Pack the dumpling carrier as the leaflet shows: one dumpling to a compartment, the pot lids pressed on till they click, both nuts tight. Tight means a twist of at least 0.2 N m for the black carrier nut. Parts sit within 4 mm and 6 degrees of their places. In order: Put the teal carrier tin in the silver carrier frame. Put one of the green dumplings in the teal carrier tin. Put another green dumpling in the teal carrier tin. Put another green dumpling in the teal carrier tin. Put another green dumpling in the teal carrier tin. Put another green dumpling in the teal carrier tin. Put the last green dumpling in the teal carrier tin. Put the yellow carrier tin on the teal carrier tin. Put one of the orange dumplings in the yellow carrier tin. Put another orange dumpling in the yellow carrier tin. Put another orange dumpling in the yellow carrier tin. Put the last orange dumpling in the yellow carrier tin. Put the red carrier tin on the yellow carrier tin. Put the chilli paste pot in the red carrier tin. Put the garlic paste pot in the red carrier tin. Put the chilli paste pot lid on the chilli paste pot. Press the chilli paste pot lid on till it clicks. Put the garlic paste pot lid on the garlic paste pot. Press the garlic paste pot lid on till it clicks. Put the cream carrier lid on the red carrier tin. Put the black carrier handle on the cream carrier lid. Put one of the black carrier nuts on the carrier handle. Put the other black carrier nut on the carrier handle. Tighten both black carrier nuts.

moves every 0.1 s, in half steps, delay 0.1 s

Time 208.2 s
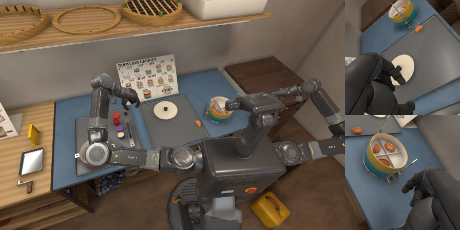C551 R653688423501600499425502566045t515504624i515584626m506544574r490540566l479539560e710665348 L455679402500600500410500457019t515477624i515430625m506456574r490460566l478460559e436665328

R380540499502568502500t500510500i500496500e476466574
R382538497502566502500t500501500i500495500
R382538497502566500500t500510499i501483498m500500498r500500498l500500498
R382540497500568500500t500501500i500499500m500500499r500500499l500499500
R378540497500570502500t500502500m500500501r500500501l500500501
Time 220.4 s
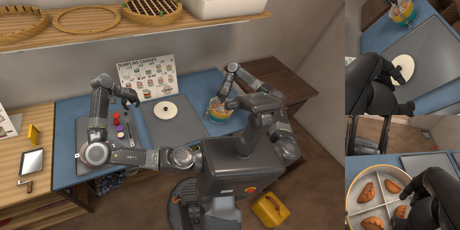C551 R596712452501600502453502412018t515524624i515570625m506543574r490541566l479539559e648668414 L455680403500600500410500457019t515477624i515430625m506456574r490460566l478460559e436665327

R477488464485500507500
hold
R500498496
hold
hold
R507514492t500501500i500499500
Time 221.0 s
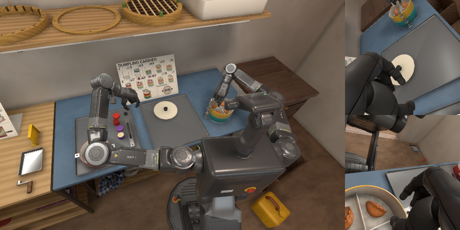C551 R589710444495599491454490412018t515524624i515570625m506543574r490541566l479539559e648671414 L455680403500600500410500457019t515477624i515430625m506456574r490460566l478460559e436665327

R511528485t501503500i501497500m500500499r500500499l500500499
R515540481t500502500i500498500m499500500r500499500l500500501
R515540483t500503500i500497500m499500500l501500500
R511540487t500503499i500497499m500500499r500500499l501501499e516516495
R507536492t500501500i500498500m501500500r500501500l500501500e508512497
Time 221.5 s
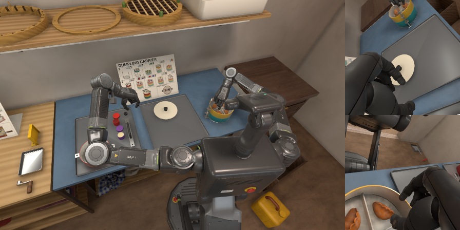C551 R591716441495599491453490412015t515526624i515568625m506543574r490540566l479539559e652675412 L455680403500600500410500457019t515477624i515430625m506456574r490460566l478460559e436665327

R502524496t500502500i500498500m500500499r500501499l500500499
Rt500499500i499500500m500500501r500500501l500500501
hold
Rt500499500l500500501
hold
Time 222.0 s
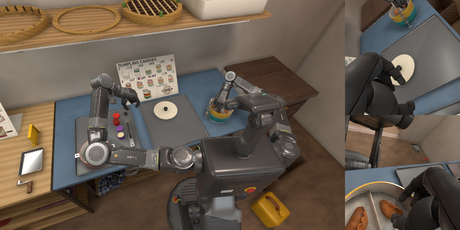C551 R592722440495599491453490412013t515527624i515567625m506543574r490540566l479539559e653677412 L455680403500600500410500457019t515477624i515430625m506456574r490460566l478460559e436665327

R502500498
R502502498
R502504498
R502506498
R502508498
R502508498
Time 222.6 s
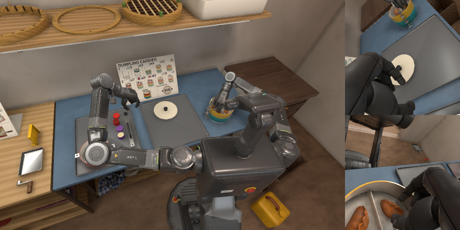C551 R592723440495599491453490412013t515527624i515567625m506543574r490540566l479539560e653677412 L455680403500600500410500457019t515477624i515430625m506456574r490460566l478460559e436665327

R502508498
R502508498
R502506498
hold
hold
